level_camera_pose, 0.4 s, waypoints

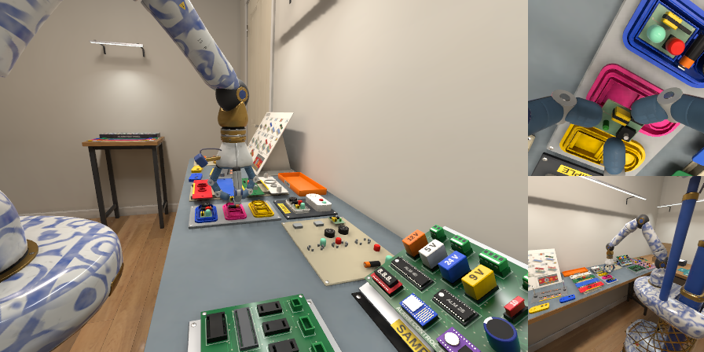R -68 216 564, 1 100 1, -25 0 97, 28, tips 0 -20 132, 20 10 132, -21 10 133. Base. Camera 265, 0 26 97, 100 -2 0
R483554391501600501475500597028t500500500i500500500m500500500 B500500500

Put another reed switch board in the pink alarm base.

R483560391501600501474500597013i495499498m505499498
